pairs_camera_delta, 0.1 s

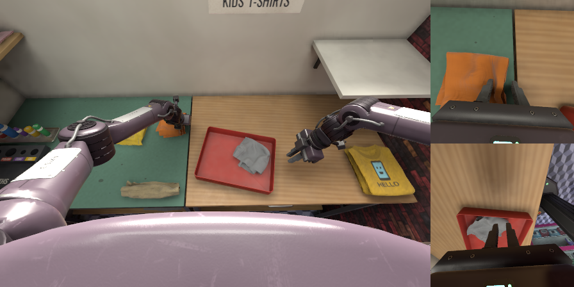R 301 55 686, -31 49 81, 0 85 -52, 16. L -170 -109 920, 3 4 100, 100 6 -3, 40. Base. Head 0 60. Camera 762, 0 -50 -86

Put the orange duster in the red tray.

R: position x=+0 y=+0 z=+0 | L: position x=+0 y=-7 z=-17 rotation rx=+0.0 ry=+0.1 rz=+0.0 | base forward=+0 left=+0 turn_left=+0.0 | head pan=+0.1 tilt=+0.0
